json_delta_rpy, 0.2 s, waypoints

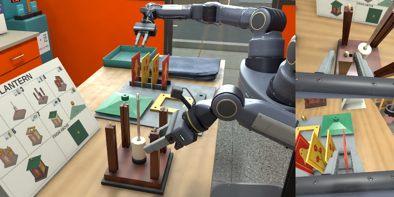R 600 -375 193, 22 79 -57, 96 -27 0, 24. L 508 387 149, 78 -14 -62, -18 -98 0, 44. Base. Camera 480 995 582, 5 -89 -45, -100 -6 -1

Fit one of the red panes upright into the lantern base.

{"right": {"position": {"x": -0.1, "y": -0.5, "z": 0.0}, "rotation": {"roll": -0.2, "pitch": 0.0, "yaw": -0.6}}, "left": {"position": {"x": -0.1, "y": -0.1, "z": 1.3}, "rotation": {"roll": -0.3, "pitch": 0.2, "yaw": -0.5}}, "base": {"forward": 0.0, "left": 0.1, "turn_left": 0.0}}
